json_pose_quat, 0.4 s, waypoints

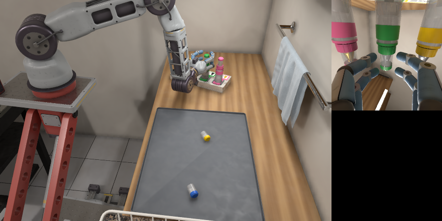R 633 -547 162, 94 -32 9, 33 94 -8, 39, tips 18 -27 147, 18 28 147, -18 25 146, -18 -25 147. Base. Camera -582 -596 739, 78 17 -60, 20 -98 -1
{"arm": {"position": [0.633, -0.547, 0.162], "rotation": [0.723, 0.086, 0.669, -0.150], "gripper": 0.039, "thumb": [0.018, -0.027, 0.147], "index": [0.018, 0.028, 0.147], "middle": [-0.018, 0.025, 0.146], "ring": [-0.018, -0.025, 0.147]}, "base": [0.000, 0.000, 0.000]}

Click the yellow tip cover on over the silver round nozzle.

{"arm": {"position": [0.609, -0.542, 0.162], "gripper": 0.035, "thumb": [0.018, -0.026, 0.147], "index": [0.018, 0.026, 0.147], "middle": [-0.018, 0.026, 0.146]}, "base": [-0.001, 0.000, 0.000]}
